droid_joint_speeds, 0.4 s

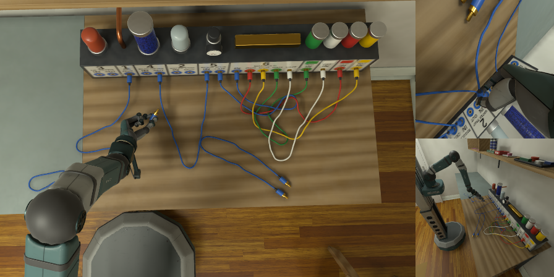R joints 14 53 115 -39 -100, 611 -177 86, 52 -74 -42, 56 67 -49, 3, tips 15 34 124, 16 59 125, 7 46 62. Torso joints 784. Base. Camera 385 -340 1276, 13 -1 -99, -3 -100 1

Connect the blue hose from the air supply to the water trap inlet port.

[0.13, 0.13, -0.50, 0.65, -1.29, 1.00, 0.001, 0.019, -0.008, 0.004, -0.017, -0.010, 0.000, 0.000, 0.003, 0.000, 0.000, 0.000, 0.000]
